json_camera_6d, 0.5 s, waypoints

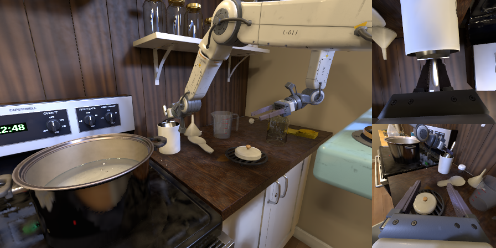R 311 -36 743, -94 34 3, -6 -27 96, 70. L -96 -23 840, -46 21 87, -86 15 -49, 16. Camera 355, -1 -96 -27
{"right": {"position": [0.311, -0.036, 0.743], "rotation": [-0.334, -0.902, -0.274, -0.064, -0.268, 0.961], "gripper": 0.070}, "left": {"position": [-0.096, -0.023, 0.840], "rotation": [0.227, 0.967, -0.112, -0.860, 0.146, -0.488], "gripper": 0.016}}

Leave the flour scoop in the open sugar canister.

{"right": {"position": [0.311, -0.036, 0.743], "rotation": [-0.334, -0.902, -0.274, -0.065, -0.268, 0.961], "gripper": 0.070}, "left": {"position": [-0.095, -0.019, 0.840], "rotation": [0.234, 0.965, -0.117, -0.860, 0.150, -0.487], "gripper": 0.000}}
